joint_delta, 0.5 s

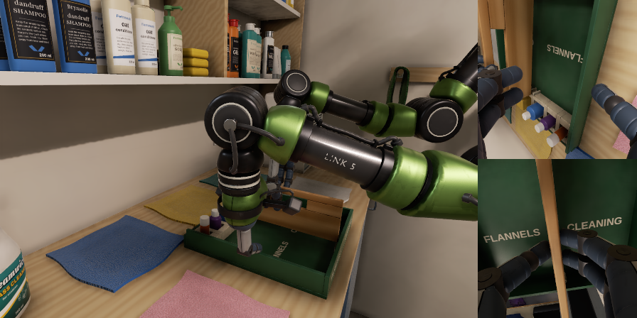R joints -26 27 79 32 -89 124, 568 72 134, -4 -7 -100, -5 -100 8, 4, tips 0 -12 144, 12 9 146, -12 9 146. L joints 18 16 92 5 -110 -107, 535 257 131, -2 -71 -70, 2 70 -71, 67, tips 0 42 145, 12 -41 147, -12 -41 146. Torso joints 757. Base. Camera 371 696 386, 43 -86 -27, -89 -45 2

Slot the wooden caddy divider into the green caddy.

R501494509508495498496t500520490i500482491m500481490 L500500500500500500501t500500500i500500500m500500500
